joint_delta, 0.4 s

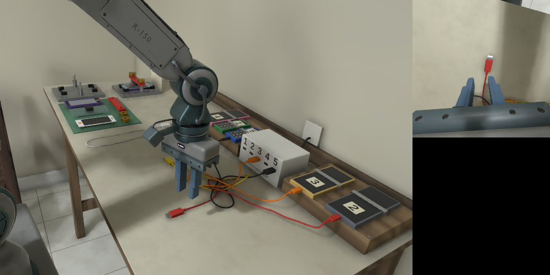R joints -27 8 -38 126 7 47 154, 425 -52 892, 1 0 -100, -19 98 0, 25. Torso joints 401. Base. Camera 92 -486 1278, 58 68 -44, 78 -62 8

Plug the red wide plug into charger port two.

R462472492532487488682500 B500500500
